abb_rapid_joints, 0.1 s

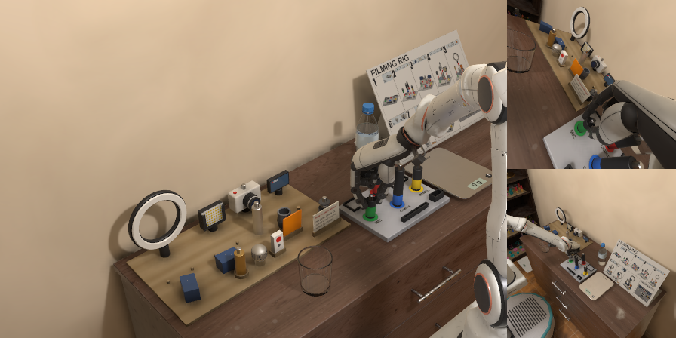R joints 33 15 115 37 52 -114, 557 -171 871, 0 0 -100, 86 51 1, 0, tips 6 52 176, 37 80 178, 10 63 100, -14 58 89, -31 57 80. Torso joints 442. Base. Camera -320 829 1862, 67 -49 -55, -62 -78 -7
MoveAbsJ [33.4,14.7,115.1,37.5,51.8,-113.6], vmax, fine, tool0;
g_MoveTo 0.0;
Set_thumb [5.9,52.2,176.1];
Set_index [36.6,80.5,177.8];
Set_middle [9.7,63.0,99.7];
Set_ring [-13.7,58.1,88.7];
Set_little [-30.7,57.2,79.9];
Set_torso [442.1];
Set_base [0.0,0.0,0.0];

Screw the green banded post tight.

Set_thumb [15.9,56.2,175.1];
Set_index [31.6,76.5,175.8];
Set_middle [9.6,62.9,99.7];
Set_ring [-13.7,58.1,88.8];
Set_little [-30.4,57.2,80.0];
Set_base [0.0,-0.1,0.0];
